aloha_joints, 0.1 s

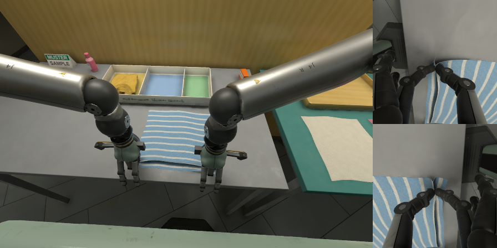R joints 108 19 -113 131 -67 2 21, 355 -66 23, 0 0 -100, -100 4 0, 0, tips 0 -9 145, 23 78 145, 0 7 147, -23 77 145. L joints 114 43 -123 138 -67 1 -1, 361 199 24, -1 0 -100, 100 -1 -1, 0, tips 0 9 146, 23 -77 146, 0 -6 147, -23 -78 145. Torso joints 659. Base. Head 3 52. Camera 130 5 558, 61 3 -79, 5 -100 0
[1.987, 0.753, -2.148, 2.400, -1.165, 0.009, -0.018, 0.00, 0.000, 0.009, 0.146, 0.023, -0.077, 0.146, 0.000, -0.006, 0.147, -0.023, -0.078, 0.145, 1.880, 0.334, -1.968, 2.278, -1.166, 0.034, 0.365, 0.00, 0.000, -0.009, 0.145, 0.023, 0.078, 0.145, 0.000, 0.007, 0.147, -0.023, 0.077, 0.145, 0.659, 0.000, 0.000, 0.000, 0.051, 0.907]

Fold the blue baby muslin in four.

[2.018, 0.765, -2.128, 2.412, -1.181, 0.059, -0.013, 0.00, 0.000, -0.018, 0.130, 0.023, -0.078, 0.145, 0.000, 0.032, 0.120, -0.023, -0.077, 0.146, 1.904, 0.349, -1.941, 2.281, -1.177, 0.096, 0.361, 0.00, 0.000, 0.017, 0.130, 0.023, 0.078, 0.144, 0.000, -0.029, 0.122, -0.023, 0.077, 0.145, 0.659, 0.000, 0.000, 0.000, 0.052, 0.907]
